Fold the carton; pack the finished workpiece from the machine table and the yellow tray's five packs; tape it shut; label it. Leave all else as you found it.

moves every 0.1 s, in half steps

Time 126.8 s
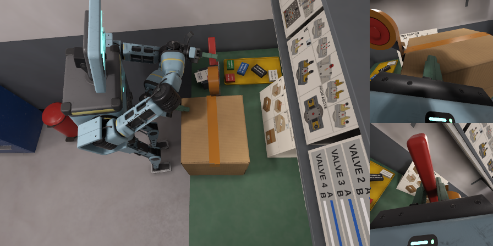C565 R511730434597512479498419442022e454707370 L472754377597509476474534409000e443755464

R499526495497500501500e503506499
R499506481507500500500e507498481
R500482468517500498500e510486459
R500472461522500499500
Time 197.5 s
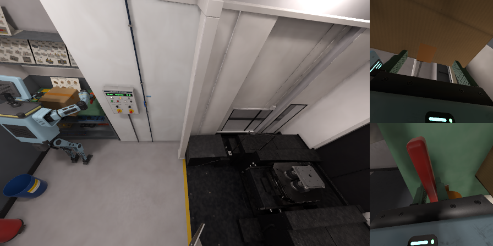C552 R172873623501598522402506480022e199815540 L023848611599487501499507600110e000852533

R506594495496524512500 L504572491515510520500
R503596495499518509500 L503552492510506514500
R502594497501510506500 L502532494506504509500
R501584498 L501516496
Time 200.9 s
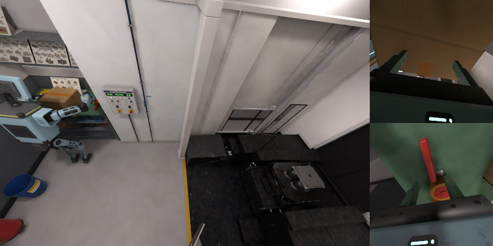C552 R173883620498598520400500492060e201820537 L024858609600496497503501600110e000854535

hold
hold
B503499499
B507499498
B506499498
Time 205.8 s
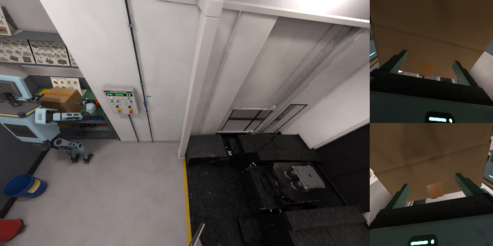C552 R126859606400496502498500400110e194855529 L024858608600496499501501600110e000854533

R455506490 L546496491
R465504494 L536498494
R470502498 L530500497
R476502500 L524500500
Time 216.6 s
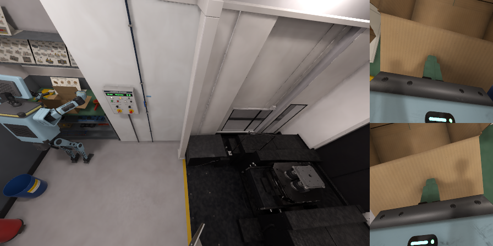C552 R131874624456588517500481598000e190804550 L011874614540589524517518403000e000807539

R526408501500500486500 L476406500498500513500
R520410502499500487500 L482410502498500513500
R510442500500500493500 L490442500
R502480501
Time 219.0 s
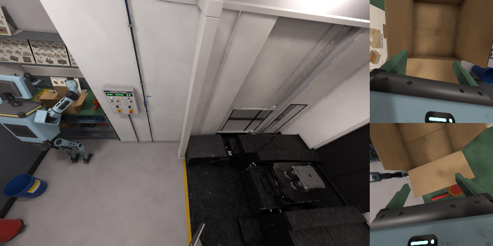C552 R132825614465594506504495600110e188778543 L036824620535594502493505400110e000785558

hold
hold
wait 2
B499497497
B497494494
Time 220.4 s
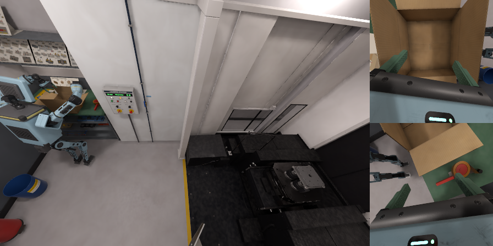C552 R160825599466594509514495599110e208778522 L064825614535594498483505402110e000785559

R501500498 B484469471
B483468469
B482466468
B481465467
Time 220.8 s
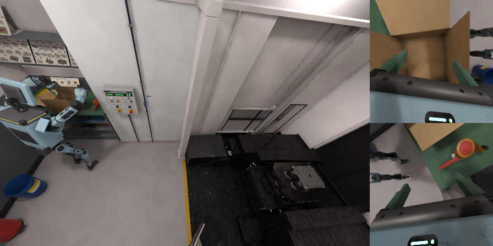C552 R184826582467594512523495597110e224779502 L090825606534594495474505404110e013785558

B481463465
B480463464
B480462463
B479462463
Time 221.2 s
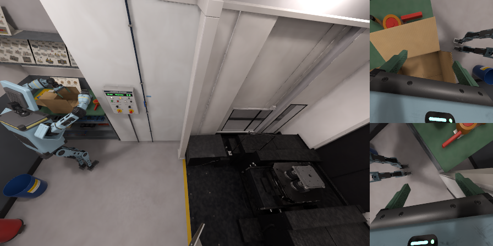C552 R209826560469594516533495594110e241779476 L118825594534594491463505407110e037785554

B479461463
B479461464
B480461463
B480463464
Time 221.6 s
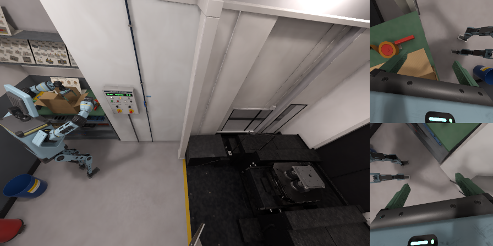C552 R230825538470594519542495590110e255779447 L143825580533594488455505411110e061785548

B480463465
B481464466
B482465467
B482467468
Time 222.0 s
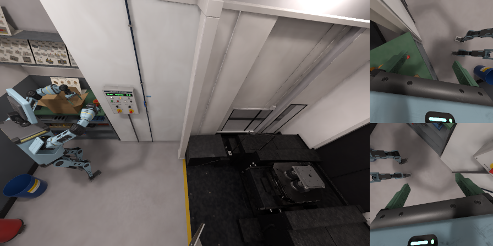C552 R252825508473594522553495585110e266778419 L171825560531594485444505417110e083785539

B483469470
B485470471
B486472474
B487475476
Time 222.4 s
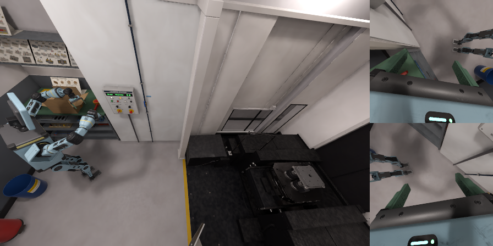C552 R266825485475594525560495580110e272778395 L190825544530594482437505422110e101785531

B488478479
B490480481
B491483484
B493486486
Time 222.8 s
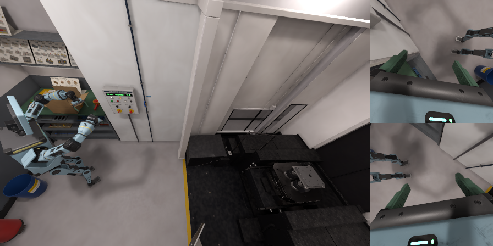C552 R275825468476594526565495576110e275779378 L202825532528594480433505426110e112785524

B494489489
B496491492
B498495495
B499498498
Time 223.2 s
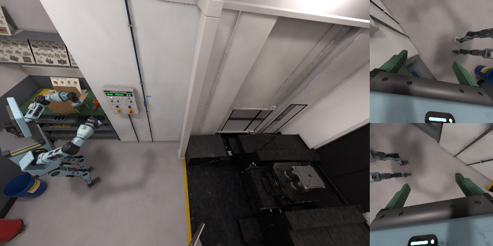C552 R278825461477594527567495574110e276779371 L207825526528594480431505428110e117785521

B501499499
B505497498
B509494496
B512492495
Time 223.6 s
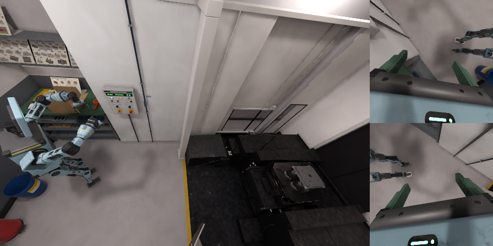C552 R280825461478594527567495574110e278778371 L209825527528594479431505428110e120785522

B515490493
B518488492
B522486490
B525483489
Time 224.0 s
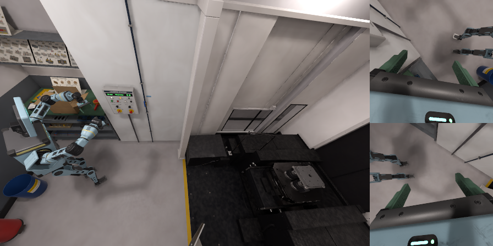C552 R290825460478594527569495572110e286779370 L221825528528594479429505430110e132785525

B528481487
B531479486
B534478484
B537476483
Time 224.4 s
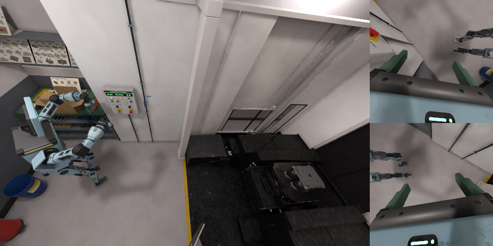C552 R307825458479594528571495570110e300779368 L240825528527594478426505433110e153785529

B540474482
B542472481
B544470480
B547468478
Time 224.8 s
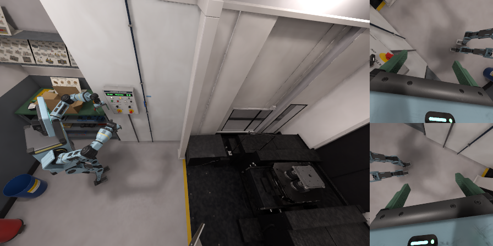C552 R334825453481594529576495565110e320779364 L272825527525594476422505437110e182785533

B548467478
B551466477
B553465476
B555463475
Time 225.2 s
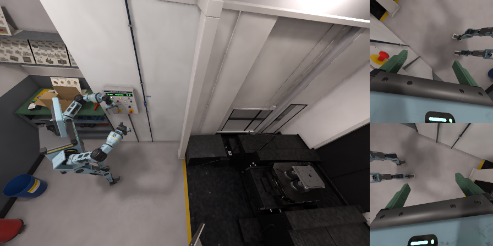C552 R359825447483594531580495560110e343779358 L302825525524594474418505442110e217785536

B556462474
B557461474
B559460473
B560459472
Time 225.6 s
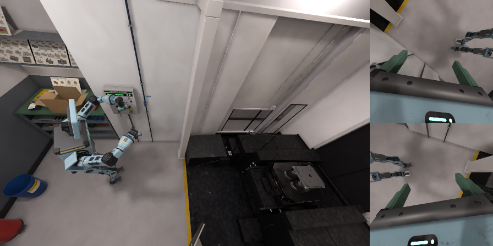C552 R396825435485594532585495553110e369778349 L346825518521594472414505450110e258785537

B561459472
B561459472
B561458472
B561458471
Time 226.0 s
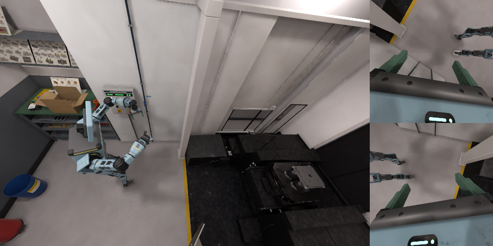C552 R426826422488594533588495546110e396779337 L382825509519594471410505456110e301785534

B562458471
B562458472
B562458472
B562458472
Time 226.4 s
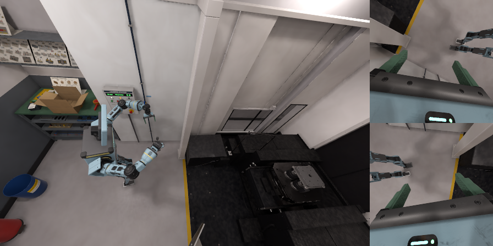C552 R463826403491594534593495538110e422779322 L428825493516594469406505465110e344785527

B560459472
B560459472
B559460473
B558461474
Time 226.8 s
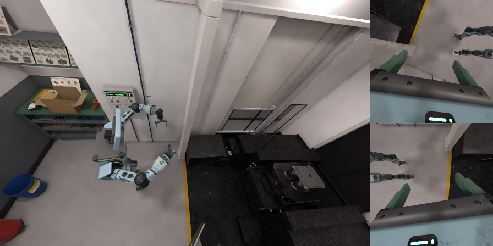C552 R494825383494594535595495530110e445778306 L466825476513594468404505473110e386785517

B556462474
B555463475
B553464476
B551465476
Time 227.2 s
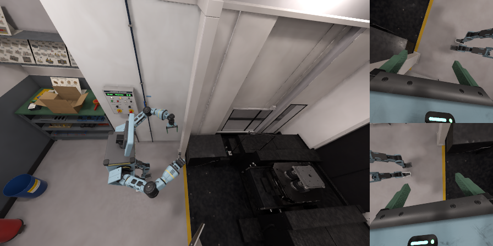C552 R517825365496594535597495523110e466779290 L496825460511594467402505480110e423785504

B549467477
B547469478
B545470480
B543471481
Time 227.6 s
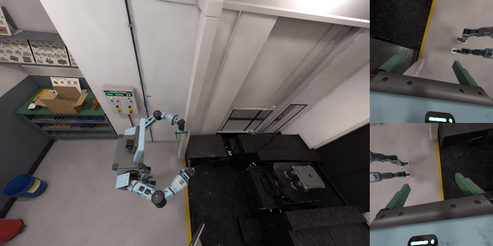C552 R541825343499594535599495516110e483779275 L527825439509594466401505487110e454785491

B540473482
B538475482
B534478484
B531480486
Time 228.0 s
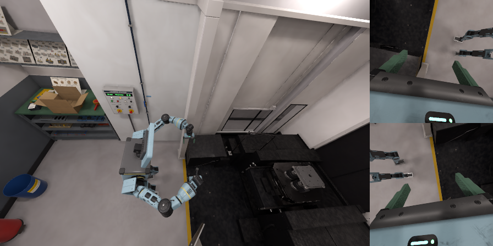C552 R556826329501594535599495511110e495779262 L547825425507594466400505492110e478785480

B528481487
B526483488
B523485490
B519487492
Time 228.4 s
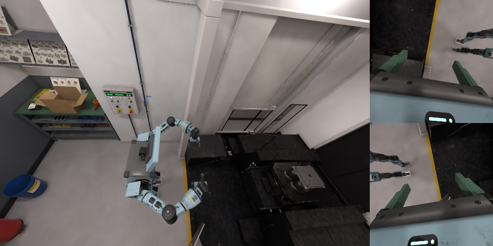C552 R568826316502594535600495507110e503778253 L563825412506594466400505496110e494785471

B516490493
B513492494
B509494496
B505497497
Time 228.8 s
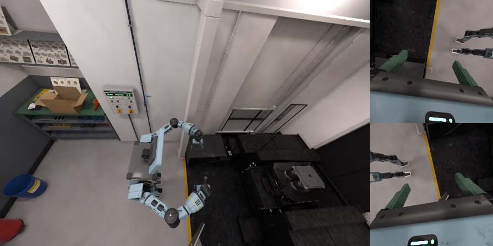C552 R573826310503594535600495505110e507778248 L570825407505594466400505498110e502785466

hold
B503500500
B506499501
B510499501
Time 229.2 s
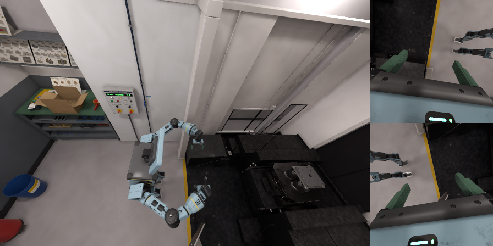C552 R574825310503594535600495505110e509778248 L570824407505594466400505498110e503785466

B515498500
B519498500
B523498501
B527498501
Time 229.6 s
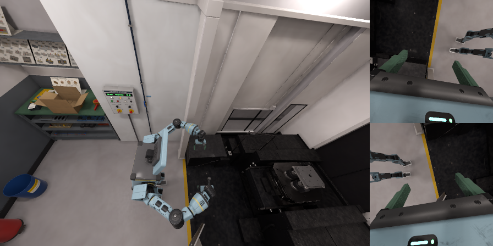C552 R582825309503594535600495505110e517779247 L578825406505594466400505498110e511785466

B531497501
B534497501
B538497501
B542497501
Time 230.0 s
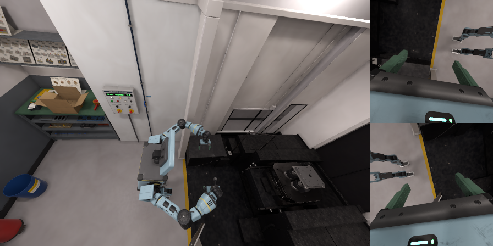C552 R597825309503594535600495506110e532779247 L593825405505594466400505498110e525785465

B546496502
B549496502
B552495502
B555495501
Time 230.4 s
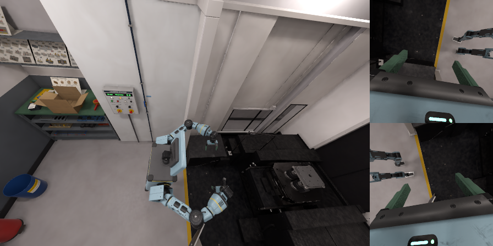C552 R618825309503594535600495506110e554779246 L614825405506594466400505497110e546785464

B558495502
B560495502
B562495502
B564495502
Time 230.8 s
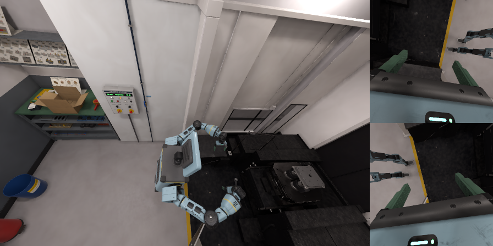C552 R645825308502594535600495507110e580779245 L640825405506594466400505497110e571785464

B567494502
B569494502
B571494502
B572494503
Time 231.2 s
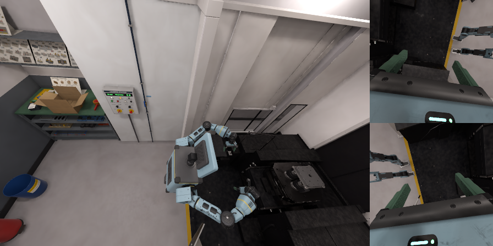C552 R675825308502594535600495507110e611778244 L670825404506594466400505496110e601785463

B573494503
B574494502
B575494502
B576493503
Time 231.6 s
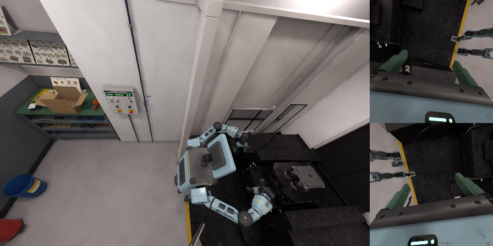C552 R708825308502594535600495508110e644778244 L701825404506594466400505495110e632785462

B576493503
B575494502
B575494502
B574494502
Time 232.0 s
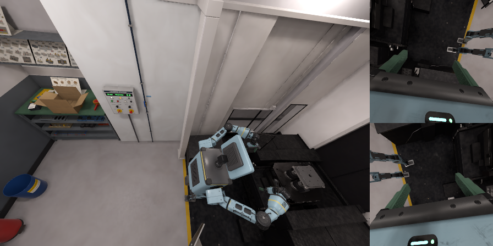C552 R741826308501594535599495509110e678778244 L734825405506594466400505494110e664785462

B574494503
B573494503
B572494502
B570494502
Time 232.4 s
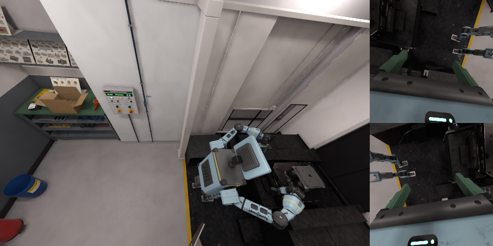C552 R770826309501594535599495510110e711779244 L762825405507594466400505494110e696785462

B568494502
B567494502
B564494502
B563495502
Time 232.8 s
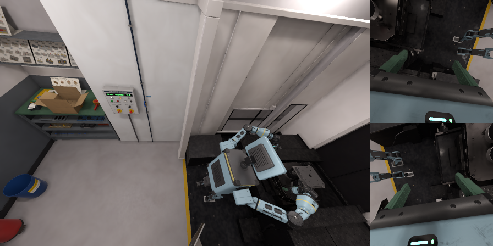C552 R803825309501594535599495510110e741778244 L795825406507594466400505493110e724785462

B560495502
B557495502
B554495502
B551496502
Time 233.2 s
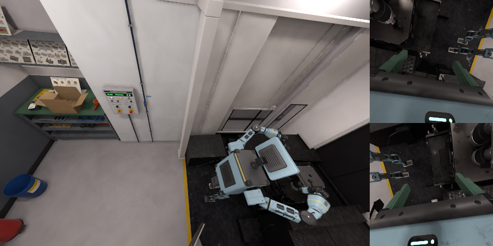C552 R826826310501594535599495511110e767779245 L817825406507594466400505493110e749785462

B548496502
B545496501
B541497501
B537497501
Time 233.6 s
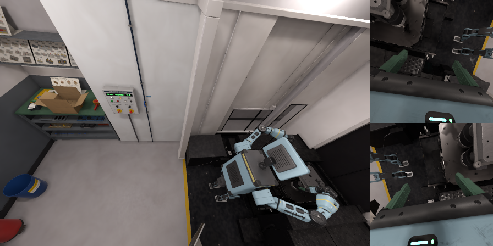C552 R849826311501594535599495511110e787779245 L840825407507594466400505492110e768785463

B533497501
B530497501
B526498501
B522498501
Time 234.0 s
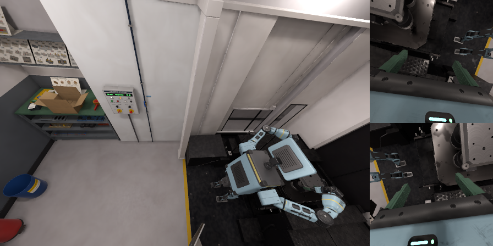C552 R861825311500594535599495511110e801778245 L851825407507594466400505492110e781785463

B518498501
B514499500
B509500500
B505500500
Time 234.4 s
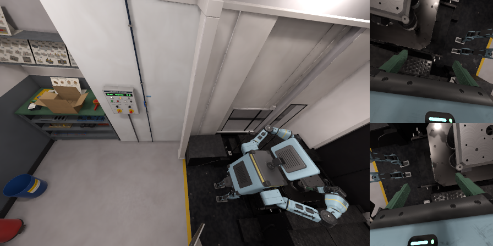C552 R868826311500594535599495512110e807778245 L859825408507594466400505492110e787785463

hold
hold
hold
hold
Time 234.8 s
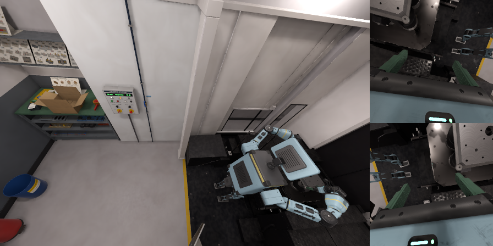C552 R869825311501594535599495512110e807778246 L859825408507594466400505492110e788785463

hold
hold
B508496499
B521490496
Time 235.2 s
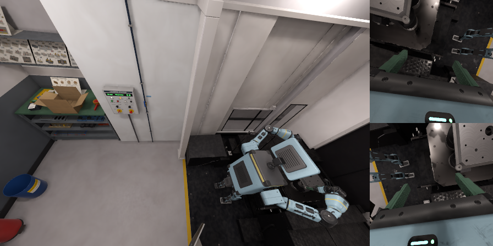C552 R869825312501594535599495512110e809779245 L859825408507594466400505492110e789785463

B534483494
B541479493
B540480493
B531485494
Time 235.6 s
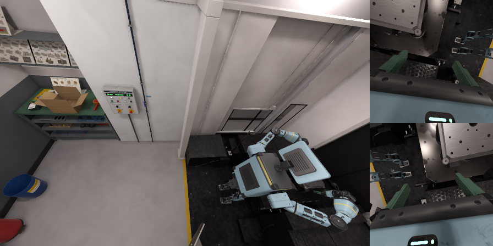C552 R885826303501594535599495510110e823779237 L876825399507594466400505493110e808785455

B516492497
hold
hold
hold
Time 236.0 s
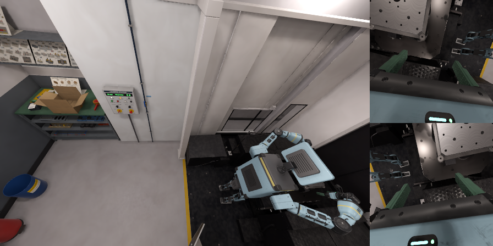C552 R889825299501594535599495509110e827778235 L882824396507594466400505494110e813785453

hold
hold
hold
hold
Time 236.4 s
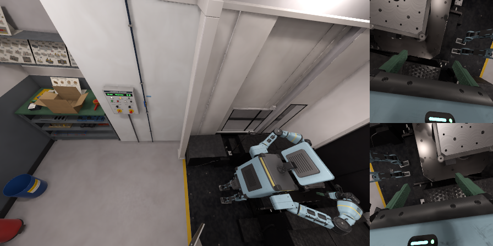C552 R890826299501594535599495509110e827779235 L883825396506594466400505494110e812785453

hold
hold
hold
Le497488498
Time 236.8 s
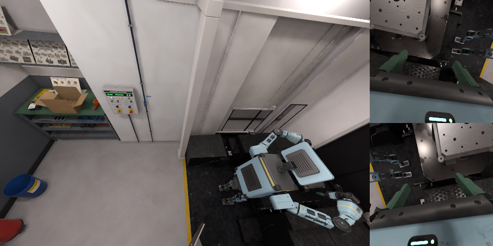C552 R890826299501594535599495509110e827779235 L882825396506594466400505494110e812785453

Le492472494
Le490462490
Le489460487
L500498500e490462486
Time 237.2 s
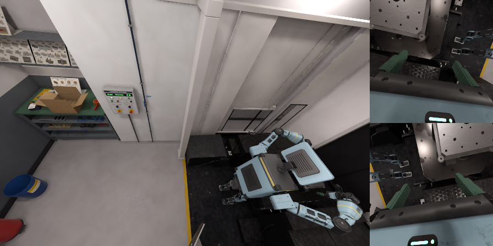C552 R890825299501594535599495509110e827778235 L882825396506594466400505494110e811778451

Le492464484
Le494464481
Le490462480
Le491464479
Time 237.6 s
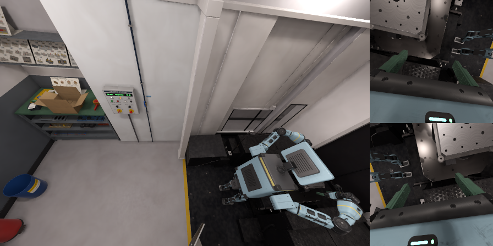C552 R890826299501594535599495509110e827779235 L882825396506594466400505494110e809770447

Le492466477
hold
Le499490492
hold
